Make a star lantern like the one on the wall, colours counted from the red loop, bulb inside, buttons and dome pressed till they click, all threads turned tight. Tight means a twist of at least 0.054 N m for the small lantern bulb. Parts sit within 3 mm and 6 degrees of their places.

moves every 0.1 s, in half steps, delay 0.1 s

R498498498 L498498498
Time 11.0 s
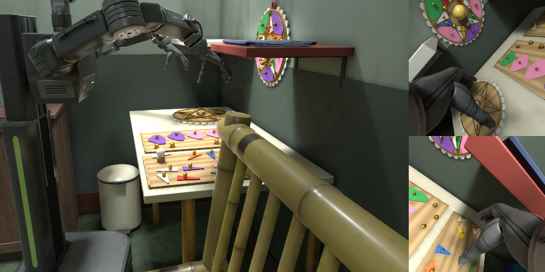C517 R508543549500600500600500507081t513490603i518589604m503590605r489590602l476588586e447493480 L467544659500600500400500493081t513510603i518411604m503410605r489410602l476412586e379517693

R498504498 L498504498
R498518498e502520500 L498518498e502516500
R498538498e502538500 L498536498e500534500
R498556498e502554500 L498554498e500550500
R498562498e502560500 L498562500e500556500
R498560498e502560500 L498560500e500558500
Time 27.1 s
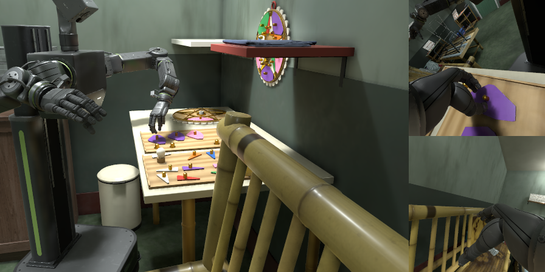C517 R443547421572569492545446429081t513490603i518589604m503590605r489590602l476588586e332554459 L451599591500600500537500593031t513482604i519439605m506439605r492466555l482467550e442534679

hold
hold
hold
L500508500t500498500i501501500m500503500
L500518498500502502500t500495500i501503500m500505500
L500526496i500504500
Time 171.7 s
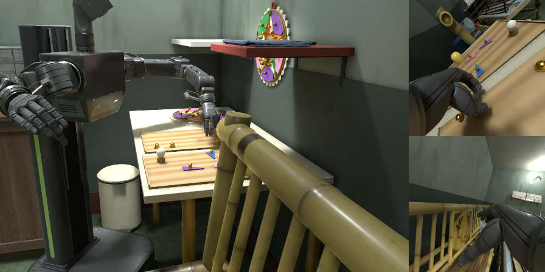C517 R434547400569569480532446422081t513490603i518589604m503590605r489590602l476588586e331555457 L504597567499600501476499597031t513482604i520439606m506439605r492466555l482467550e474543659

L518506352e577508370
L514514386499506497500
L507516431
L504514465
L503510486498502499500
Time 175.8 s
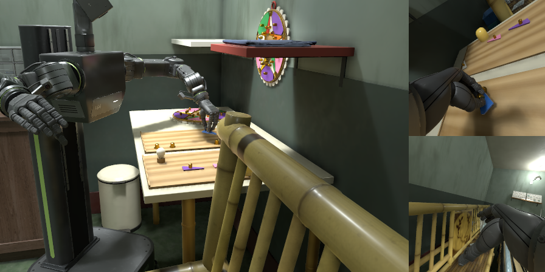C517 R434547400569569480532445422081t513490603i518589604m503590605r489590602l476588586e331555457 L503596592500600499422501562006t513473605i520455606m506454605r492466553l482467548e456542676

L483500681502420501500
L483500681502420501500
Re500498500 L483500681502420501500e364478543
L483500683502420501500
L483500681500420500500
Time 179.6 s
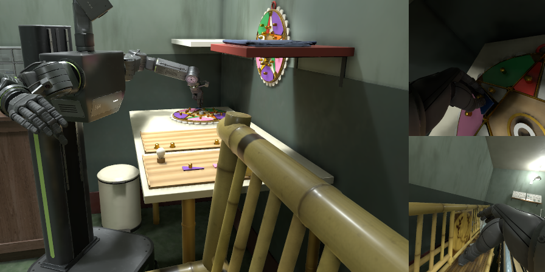C517 R434547401569569480532445423081t513490603i518589604m503590605r489590602l476588586e331555457 L493600721500600499476499403006t513473605i520455606m506454605r492465552l482467547e414536689

L500506500500498500500
L499514502500496500500
L499522502
L499524502
L497520501
L498514499
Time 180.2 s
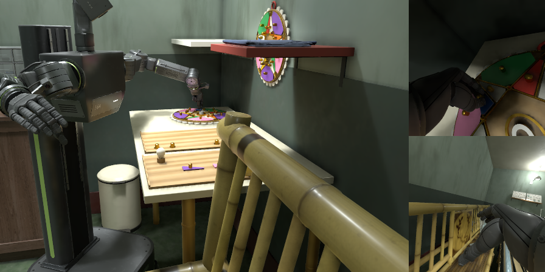C517 R434547401569569480532445423081t513490603i518589604m503590605r489590602l476588586e331555457 L493602722500600499477499403006t513473605i520455606m506454605r492465552l482467547e415537689

L498508499
hold
hold
hold
Lt501497499m500501500
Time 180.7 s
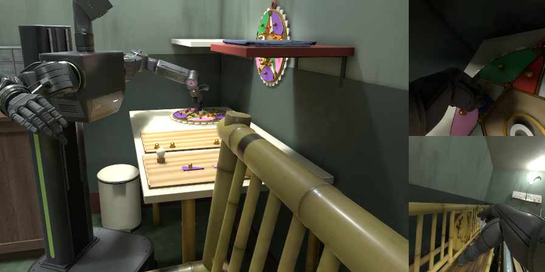C517 R434547401569569480532445423081t513490603i518589604m503590605r489590602l476588586e331555457 L493604722500600500477500403006t513472604i520454606m506454605r492465552l482467547e416537689

Lt500499500i500501500m500501500
L500498500t500501500i500499500m500499500
Lt500501500i500498500
Lt500502500i500498500m500498500
L500496500t500503500i500497500m500497500
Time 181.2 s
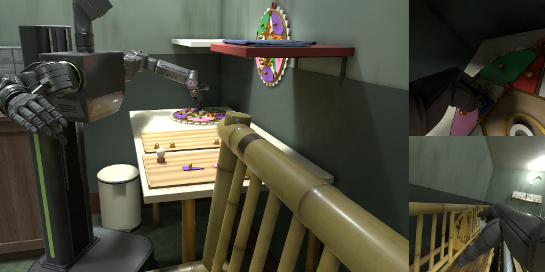C517 R434547401569569480532445423081t513490603i518589604m503590605r489590602l476588586e331555457 L493604722500600499477499403009t513474605i521453606m506453606r492465552l482467547e416537689

L500488500t500506500i500493500m500492500r500500501l500500501
L499476497t500510500i499486500m500488500r500500502e491506501
L501462492500502500500t500507500i499489499r500501502l500500501
L507454479500508500500t500503500r500500502l500500501
L519462445500520500500l500500501
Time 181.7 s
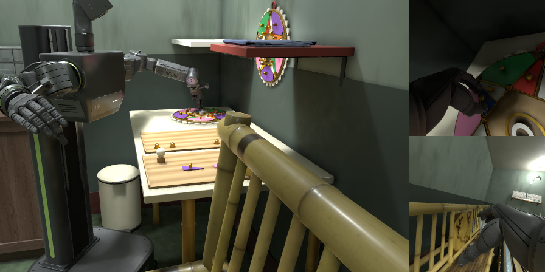C517 R434547401569569480532445423081t513490603i518589604m503590605r489590602l476588586e331555457 L493600721500600499477499403030t513483605i520440606m506440606r492466554l482467548e415537689

L532476408500532500500t500499500r500500502l500500501
L546488370500544500500l500500501
L554496345500554500500
L560498330500560500500l501500501
L562500324500562500500
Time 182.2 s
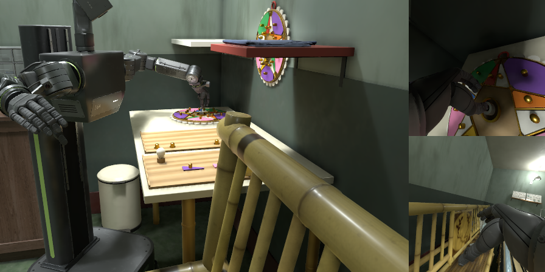C517 R434547401569569480532445423081t513490603i518589604m503590605r489590602l476588586e331555457 L501596700500600500453500412030t513482605i520439605m506439606r492466556l482467549e415536689

L560500322498562499500
L561500320498564499500
L561500320498564499500
L561500320498564499500
L563500321498564499500
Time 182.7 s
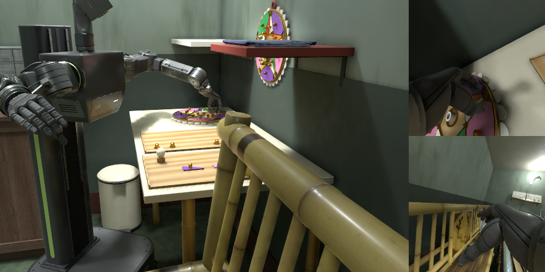C517 R434547401569569480532445422081t513490603i518589604m503590605r489590602l476588586e331555457 L515596662500600501418500443030t513482605i520439605m506439606r492466556l482467550e431538687

L563500321497562501500
L561500320498562499500
L561500320498564499500e616514447
L561500320498564499500
L560498322498564499500
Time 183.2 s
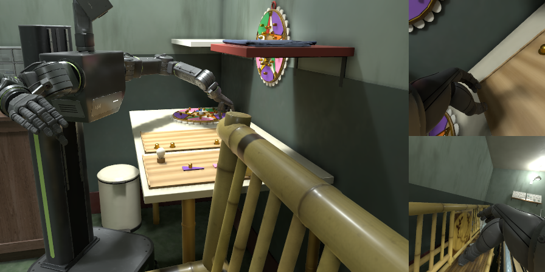C517 R434547400569569480532445422081t513490603i518589604m503590605r489590602l476588586e331555457 L526597630500600500403500477030t513482605i520439605m506439606r492466556l482467550e448541681

L560498322500562500500
L560498322499562497500
L561498320499564497500e602502396
L561498320499564497500
L562498323499564497500
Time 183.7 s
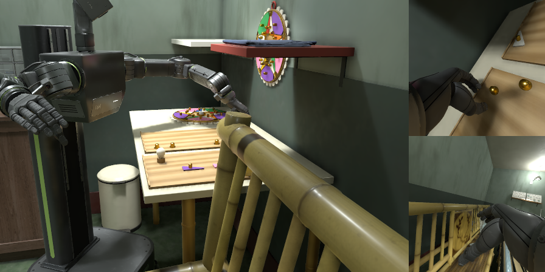C517 R434547400569569480532445422081t513490603i518589604m503590605r489590602l476588586e331555457 L539597592499600501403499525030t513482605i520439605m506439606r492466556l482467550e474542659

L562498323498562499500
L561498326496560499500
L556500333497558497500
L546506362497548497500
L535514394497536497500
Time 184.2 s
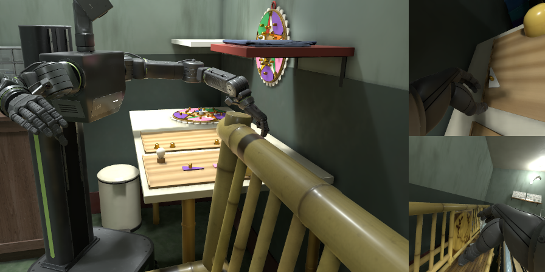C517 R434547400569569480532446422081t513490603i518589604m503590605r489590602l476588586e331555457 L550597561499600501419499558030t513482605i520439605m506439606r492466556l482467550e486544638

L523516436497522497500
L511516468499512497500
hold
L501508498
hold
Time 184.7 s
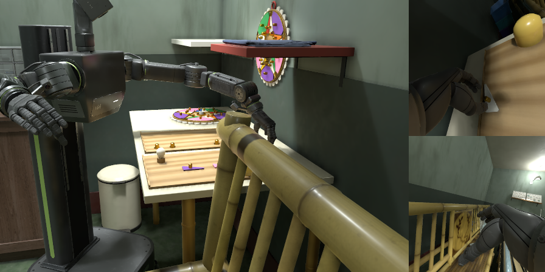C517 R434547400569569480532446422081t513490603i518589604m503590605r489590602l476588586e331555457 L554600550500600500427500569030t513482605i520439605m506439606r492466556l482467550e490547623

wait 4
L499498504
hold
L498498506
L499498504
hold
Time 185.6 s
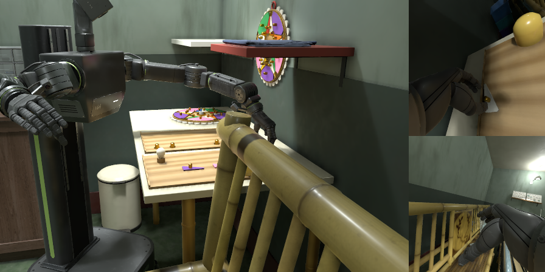C517 R434547400569569480532446422081t513490603i518589604m503590605r489590602l476588586e331555457 L554600550500600500427500569030t513482605i520439605m506439606r492466556l482467550e489547624

hold
L497508503t500494500i500504500m500506500
L497516503500498500500
L496524505i500504500m500506499e497506501
L497528503t500495500i500504500m500506499e499506497
L497526503498498499500t500496500i500504500m500506500
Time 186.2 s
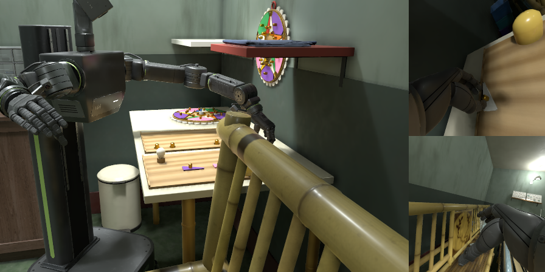C517 R434547400569569480532446422081t513490603i518589604m503590605r489590602l476588586e331555457 L554602550500600500427500568020t513477605i520443605m506445606r492466556l482467550e489548624

L497522503t500495500i500504500
Lt500495500i500504500m500505500
L497506501500500500500t500495500i500505500m500506500
Lt500495500i500505500m500506500
Lt500497500i500502500m499501500
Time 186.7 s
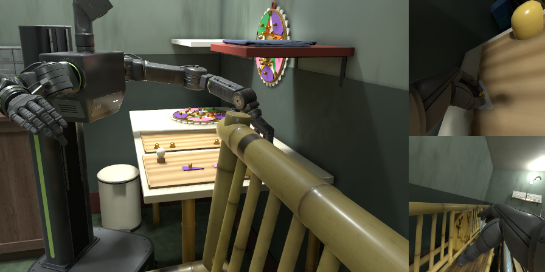C517 R434547400569569480532446422081t513490603i518589604m503590605r489590602l476588586e331555457 L553606551500600500426500567007t513471605i520449605m506453606r492466556l482467550e489549624

Lt500495498i500501499m499502498r500500499l500500499
L499500502r500500497l500500498
L499490504
L495476507i499502499l500500498
L487456525500504500500i499503499m501500500r500500498
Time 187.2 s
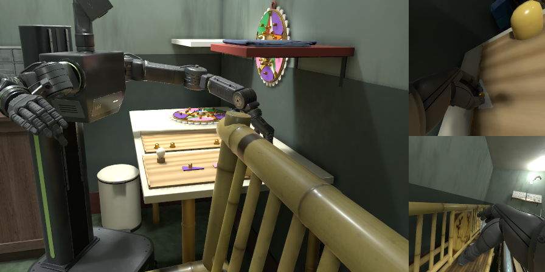C517 R434547400569569480532446422081t513490603i518589604m503590605r489590602l476588586e331555457 L553605551500600500426500568005t513469604i520449605m505455605r492466553l482467548e489549624

L474442550500510500500
L454446590500518500500
L435460624500526500500
L421478646500532500500e436488651
L412490660500534500500e422492651
